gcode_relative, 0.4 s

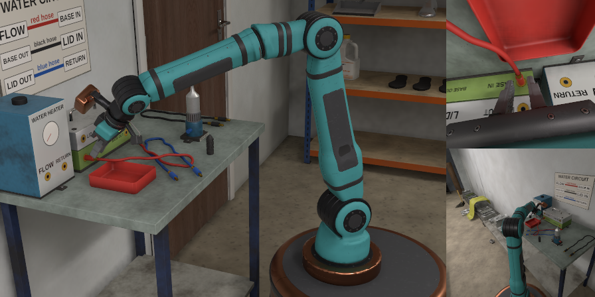R 786 208 68, 55 -22 -81, 28 96 -8, 25. Camera 280 1779 721, 9 -92 -38, -100 -8 -2

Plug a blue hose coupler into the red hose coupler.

G91 G1 X-32.4 Y6.4 Z6.0 A0.7 B1.9 C16.0 S24.6
